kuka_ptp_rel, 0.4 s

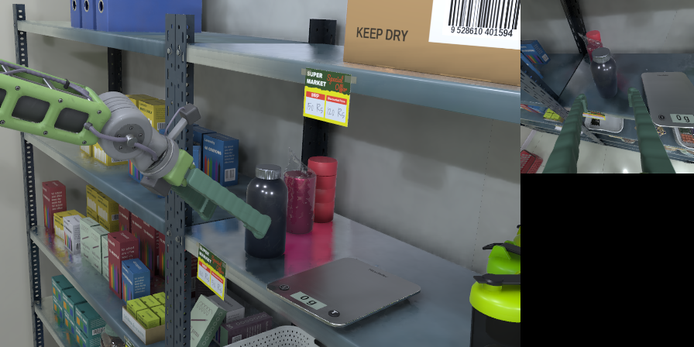R joints -39 -15 125 19 20 -23, 478 375 1482, 54 58 -62, 73 -68 0, 108. Torso joints 172. Camera 445 -664 1844, 7 96 -26, 100 -6 4

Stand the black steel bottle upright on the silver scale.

PTP_REL {A1 -0.75, A2 3.00, A3 -2.14, A4 -0.85, A5 -1.04, A6 1.17}
